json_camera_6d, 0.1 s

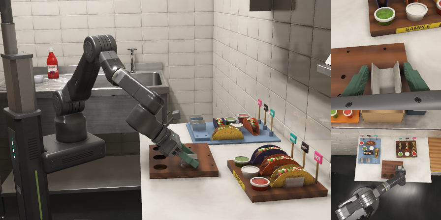R 93 164 1322, 78 60 20, 5 27 -96, 62. Base. Camera 561, -2 -96 -27
{"arm": {"position": [0.093, 0.164, 1.322], "rotation": [0.628, -0.757, -0.180, 0.047, 0.268, -0.962], "gripper": 0.062}, "base": [0.000, 0.000, 0.000]}

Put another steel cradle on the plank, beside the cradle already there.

{"arm": {"position": [0.094, 0.151, 1.319], "rotation": [0.629, -0.756, -0.179, 0.047, 0.267, -0.962], "gripper": 0.062}, "base": [0.000, 0.000, 0.000]}
